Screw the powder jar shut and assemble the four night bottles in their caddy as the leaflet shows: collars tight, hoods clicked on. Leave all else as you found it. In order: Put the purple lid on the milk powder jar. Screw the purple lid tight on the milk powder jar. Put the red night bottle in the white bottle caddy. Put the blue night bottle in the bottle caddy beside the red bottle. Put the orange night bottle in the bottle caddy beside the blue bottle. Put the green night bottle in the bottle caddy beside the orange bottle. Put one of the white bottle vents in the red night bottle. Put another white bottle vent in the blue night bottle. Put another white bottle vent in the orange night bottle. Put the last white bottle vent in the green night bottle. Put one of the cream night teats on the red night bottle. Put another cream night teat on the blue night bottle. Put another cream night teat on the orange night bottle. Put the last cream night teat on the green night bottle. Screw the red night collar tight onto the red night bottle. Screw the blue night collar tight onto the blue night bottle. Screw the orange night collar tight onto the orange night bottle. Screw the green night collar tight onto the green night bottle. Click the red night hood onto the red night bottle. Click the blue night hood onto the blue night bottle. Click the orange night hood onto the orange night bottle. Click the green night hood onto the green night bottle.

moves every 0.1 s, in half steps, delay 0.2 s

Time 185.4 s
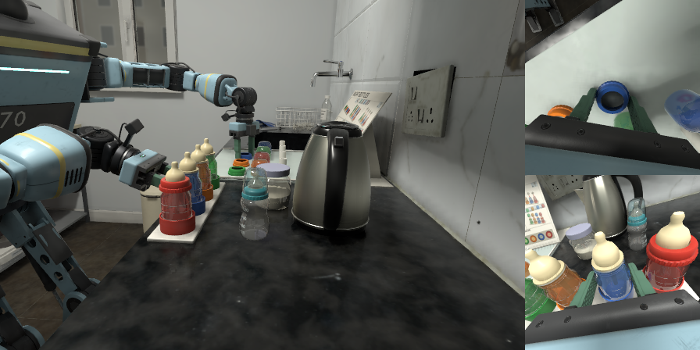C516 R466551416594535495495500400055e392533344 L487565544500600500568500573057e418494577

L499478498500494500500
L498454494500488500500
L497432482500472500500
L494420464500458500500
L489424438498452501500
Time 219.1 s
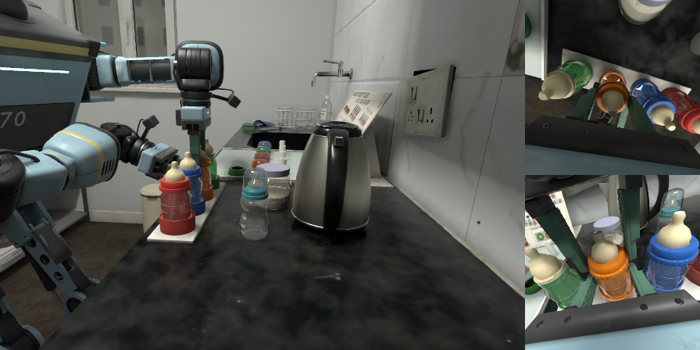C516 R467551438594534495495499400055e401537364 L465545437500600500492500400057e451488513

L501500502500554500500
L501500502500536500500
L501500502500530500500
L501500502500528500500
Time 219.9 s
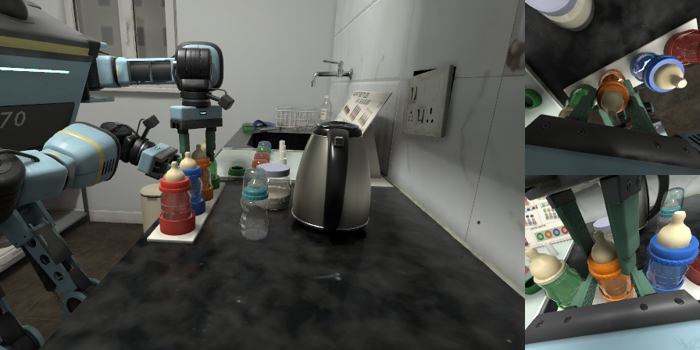C516 R467551438594534495495500400055e401537364 L465545437500600500429500430057e452490513

L501500502500528500500
L501500502502528499500
L501500502502528499500
L501500502500528500500
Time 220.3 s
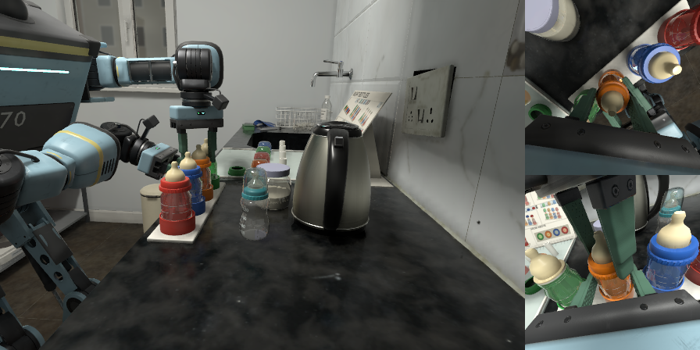C516 R467551438594534495495500400055e401537364 L465545437500600500416500446057e452489514

L501500502500528500500
L501500502502526499500
L501500502502516499500
hold
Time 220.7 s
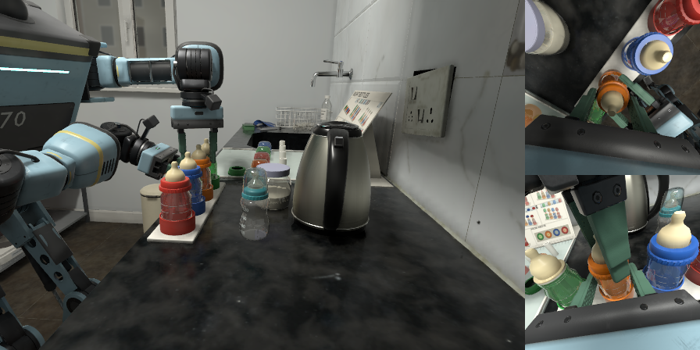C516 R467551438594534495495500400055e401537364 L465545437500600499406500465057e452489514

hold
L501500502500500500511
hold
hold
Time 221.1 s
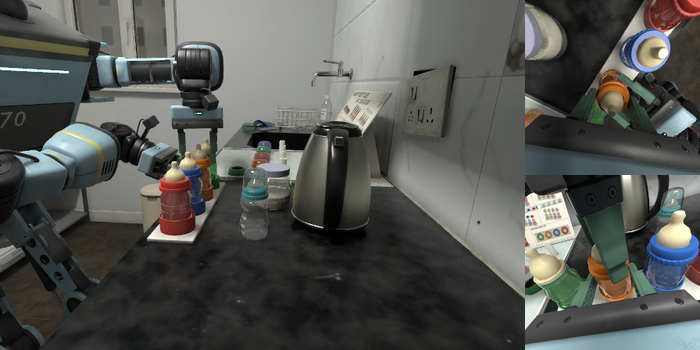C516 R467551438594534495495500400055e401537364 L465545437500600500405500469057e452490513

hold
L500498500500496500500
L500500500500476500500
L500500500500452500500
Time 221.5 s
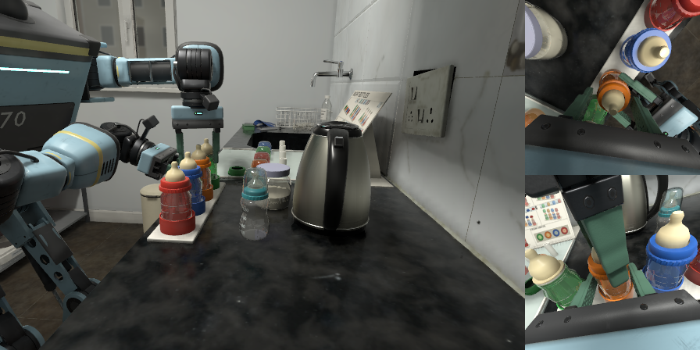C516 R467551437594534495494500400055e401537364 L465545437500600500405500469068e452490514

L499500498501426502500
L499500498499402503500
L500500500498392501500e499490503
L501500502498390501500
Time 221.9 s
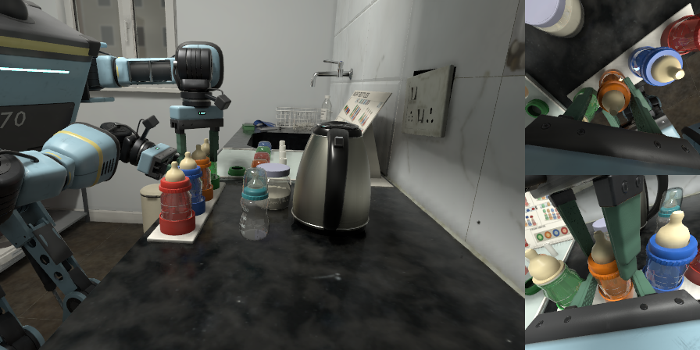C516 R467551437594534495494500400055e401537364 L465545437500600500427500431068e452490513

L500500500498392501500
L500502500499392503500
L500500500499390503500
L500500500500390500500
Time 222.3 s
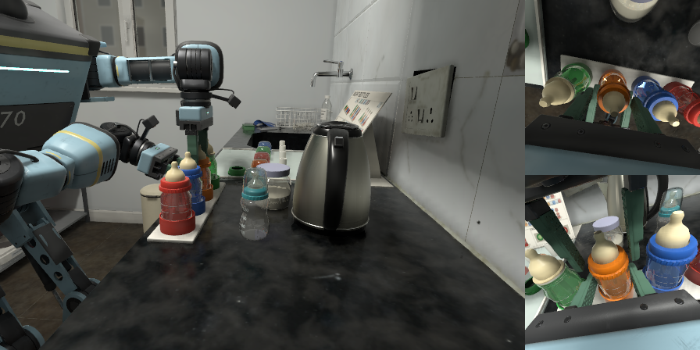C516 R467551437594534495494500400055e401537364 L465545437500600500501500400068e451488514

L500500500500392500500e499492503
L500500500498392501500
L500498500498390501500
L500500500498390501500
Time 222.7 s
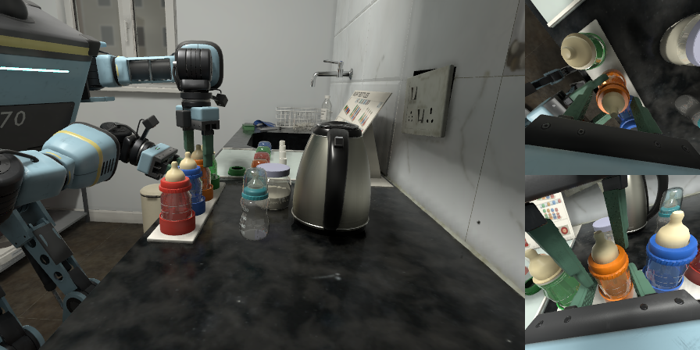C516 R467551437594534495494500400055e401537364 L465545437500600500575500434068e451488513

L500500500498392501500
L500500500499392503500e499488498
L500500500499390503500
L500500500498390501500
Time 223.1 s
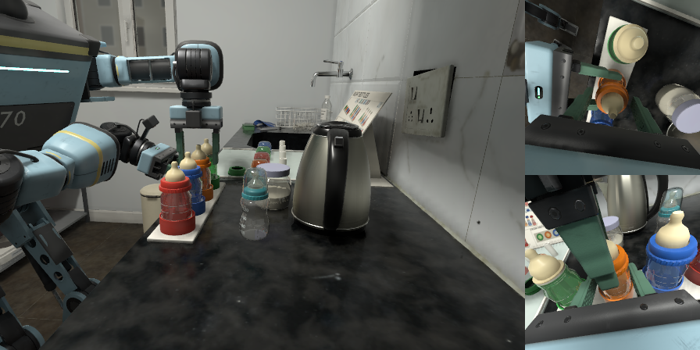C516 R467551437594534495494500400055e401537364 L465545437500600500599500510068e451488513

L500500500498390501500
L500498500500392500500
L500500500500392500500
L500500500498390501500
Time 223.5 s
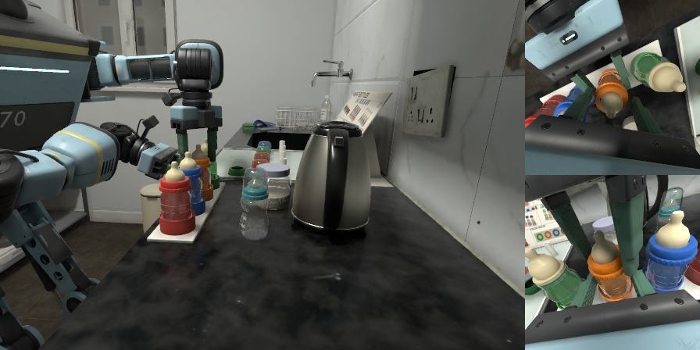C516 R467551437594534495494500400055e401537364 L465545437500600500559500581068e451486513

L501500502499390503500e499492503
L500500500499390503500
L499500498498392501500
L500500500498392501500
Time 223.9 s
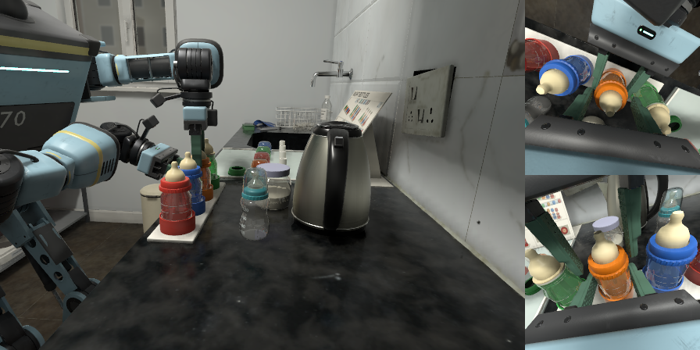C516 R467551437594534494494500400055e401537364 L466545437500600500480500598068e451485513

L501500502499390503500e499490498
L500500500499394503500
L500500500500414500500
L500500500500438500500
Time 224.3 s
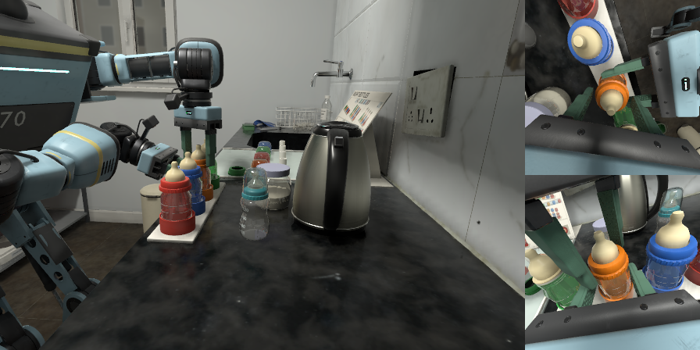C516 R467551437594534495494500400055e401537364 L465545437500600500415500552068e451483513

L500500500500466500500
hold
hold
L500500500500502500478
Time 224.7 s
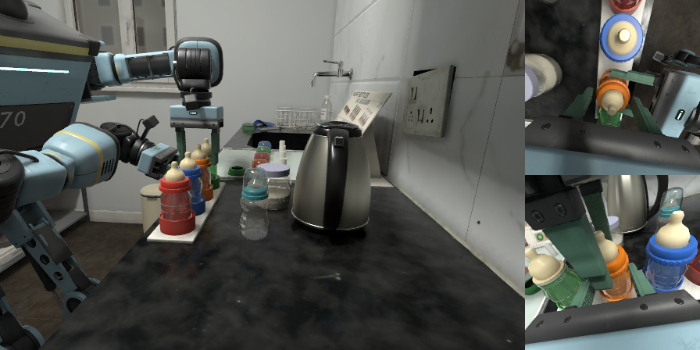C516 R467551437594534495494500400055e401537364 L465545437500600500401500515068e451482513

hold
hold
hold
hold
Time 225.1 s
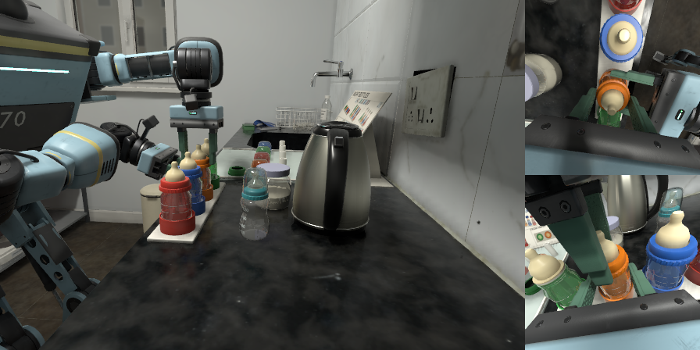C516 R467551437594534495494500400055e401537364 L465545437500600500401500516057e451482513

hold
L500502500500510500500
L500504500500526500500
L500504500500546500500
L500504500500566500500
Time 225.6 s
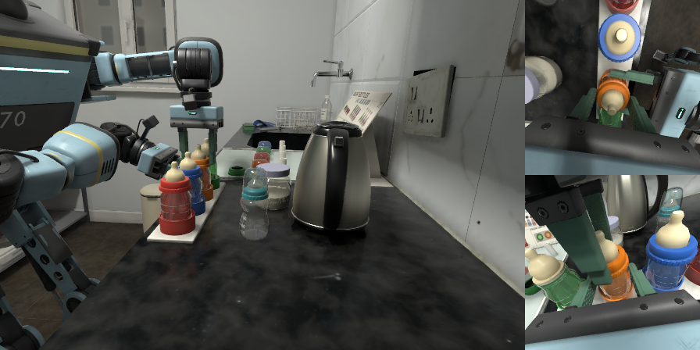C516 R467551437594534494494500400055e401537364 L465545437500600500402500522056e451483513

L500504500502586499500
L498504501502600499500
L498504501502606499500e500502500
L498504501502608499500
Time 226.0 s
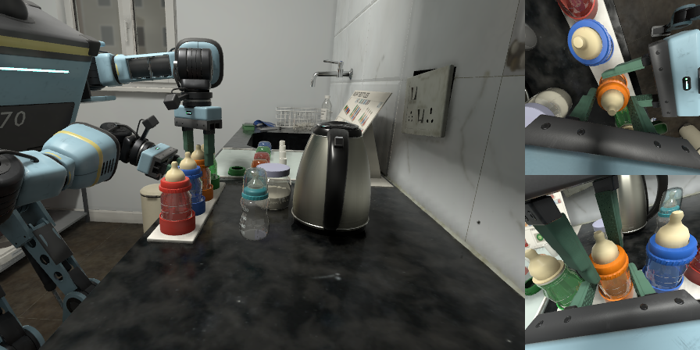C516 R467551437594534494494500400055e401537364 L466545437500600500428500569056e451484513

L496504501502610499500
R500500500500498500500 L500500500500482500500
hold
hold
